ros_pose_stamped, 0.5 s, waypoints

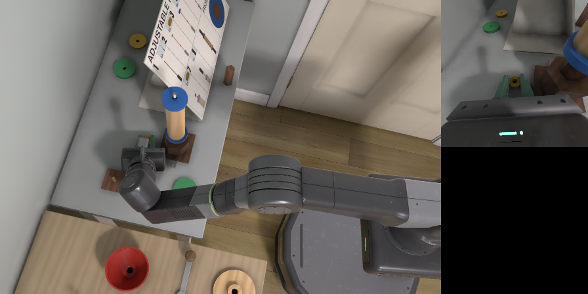R 782 -191 17, 7 -80 -59, -100 -9 0, 23. Camera 634 228 1132, -5 -35 -94, -99 -7 8
pose: {position: {x: 0.7818, y: -0.1906, z: 0.0171}, orientation: {x: 0.658, y: -0.602, z: 0.333, w: 0.306}}
gripper: {position: 0.0230}

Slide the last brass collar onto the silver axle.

pose: {position: {x: 0.7827, y: -0.1902, z: 0.0312}, orientation: {x: 0.659, y: -0.599, z: 0.336, w: 0.306}}
gripper: {position: 0.0002}
